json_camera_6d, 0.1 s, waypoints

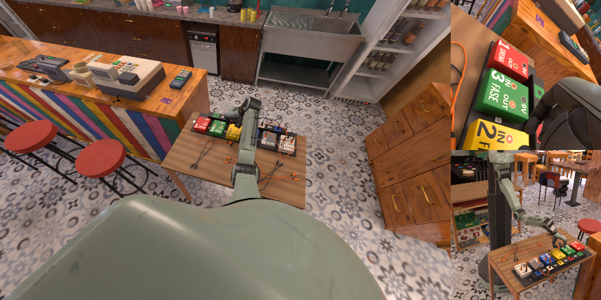R 55 -160 963, 14 45 89, -75 -53 38, 8, tips 22 37 128, 24 76 130, 8 52 90, -13 48 80. Base. Head 38 57. Camera 817, 0 -55 -84
{"arm": {"position": [0.055, -0.160, 0.963], "rotation": [-0.643, 0.719, -0.263, -0.754, -0.533, 0.384], "gripper": 0.008, "thumb": [0.022, 0.037, 0.128], "index": [0.024, 0.076, 0.130], "middle": [0.008, 0.052, 0.090], "ring": [-0.013, 0.048, 0.080]}, "base": [0.000, 0.000, 0.000], "head": [0.655, 0.988]}

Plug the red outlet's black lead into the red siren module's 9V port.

{"arm": {"position": [0.055, -0.151, 0.957], "rotation": [-0.645, 0.718, -0.262, -0.751, -0.534, 0.388], "gripper": 0.008, "thumb": [0.022, 0.038, 0.128], "index": [0.024, 0.076, 0.130], "middle": [0.007, 0.052, 0.090], "ring": [-0.013, 0.049, 0.079]}, "base": [0.000, 0.000, 0.000], "head": [0.653, 0.988]}
